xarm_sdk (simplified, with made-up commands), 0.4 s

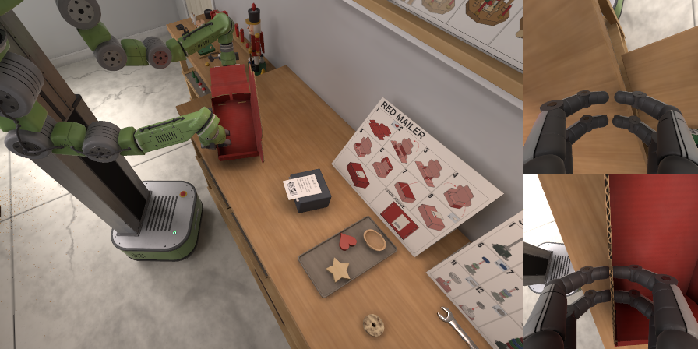R 477 -5 63, -5 47 -88, 99 14 2, 0, tips 18 -6 130, 18 8 131, -18 9 129, -18 -6 130. L 493 410 27, 4 -24 -97, -16 96 -25, 6, tips 19 12 131, 18 -10 130, -18 -10 131, -18 10 130. Base. Camera 699 -710 870, -4 56 -82, 100 3 -4
right.set_servo_cartesian([477.0, -5.3, 63.4, 178.9, -28.2, 98.3])
right.set_gripper_position(0)
right.move_thumb(18.5, -6.0, 129.8)
right.move_index(18.4, 7.8, 130.5)
right.move_middle(-18.4, 8.9, 128.5)
right.move_ring(-18.4, -5.7, 130.3)
left.set_servo_cartesian([493.2, 410.0, 27.4, -165.8, -0.1, -170.6])
left.set_gripper_position(41)
left.move_thumb(18.9, 11.7, 131.2)
left.move_index(18.4, -10.5, 130.5)
left.move_middle(-18.4, -10.3, 130.5)
left.move_ring(-18.4, 10.4, 130.5)
base.move(0.0, 0.0, 0.0)

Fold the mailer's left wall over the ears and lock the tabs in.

right.set_servo_cartesian([476.9, -5.0, 63.4, 178.9, -28.1, 98.3])
right.move_thumb(18.4, 5.9, 120.7)
right.move_index(18.4, -15.8, 112.7)
right.move_middle(-18.4, -9.9, 114.1)
right.move_ring(-18.4, 15.6, 114.7)
left.set_servo_cartesian([502.7, 355.4, 21.3, -147.3, -0.3, -170.7])
left.set_gripper_position(39)
left.move_thumb(18.9, 11.6, 131.2)
left.move_index(18.4, -10.4, 130.9)
left.move_middle(-18.4, -10.4, 130.6)
base.move(0.2, -0.1, 0.0)
